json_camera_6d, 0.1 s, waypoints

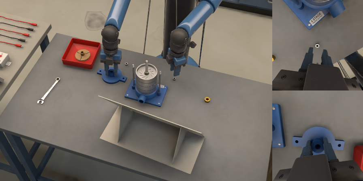R -121 -88 1835, -1 76 65, -99 -10 9, 33. L 186 -94 1787, 0 61 79, -35 -74 57, 26. Base. Camera 1426, -1 -61 -79
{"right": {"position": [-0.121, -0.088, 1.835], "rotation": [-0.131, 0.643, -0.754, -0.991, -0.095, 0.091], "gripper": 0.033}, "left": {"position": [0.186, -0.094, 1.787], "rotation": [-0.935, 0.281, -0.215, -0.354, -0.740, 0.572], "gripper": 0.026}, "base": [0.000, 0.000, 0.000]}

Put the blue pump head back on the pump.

{"right": {"position": [-0.121, -0.088, 1.835], "rotation": [-0.131, 0.642, -0.756, -0.991, -0.095, 0.091], "gripper": 0.022}, "left": {"position": [0.187, -0.092, 1.791], "rotation": [-0.935, 0.282, -0.214, -0.354, -0.738, 0.574], "gripper": 0.026}, "base": [0.000, 0.000, 0.000]}
